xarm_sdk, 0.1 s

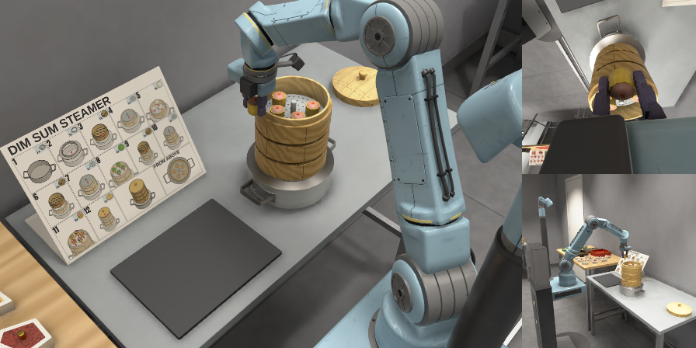R 563 -106 308, 1 0 -100, 100 0 1, 31. Base. Camera -120 596 1085, 49 -51 -70, -72 -70 1
arm.set_servo_cartesian([562.9, -106.1, 307.5, 179.7, 0.2, 90.1])
arm.set_gripper_position(369)
base.move(0.0, 0.0, 0.0)

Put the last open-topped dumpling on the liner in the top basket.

arm.set_servo_cartesian([566.5, -159.1, 316.8, 179.9, 0.3, 90.1])
arm.set_gripper_position(365)
